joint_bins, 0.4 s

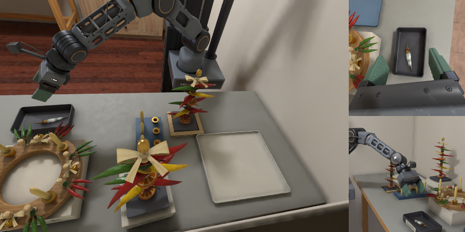R joints 58 45 69 -27 23 -145, 401 -613 969, 22 -69 -69, -96 -30 -1, 80. Torso joints 440. Base. Camera 854 -263 1392, -59 18 -78, 13 98 13

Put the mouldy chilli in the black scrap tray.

done
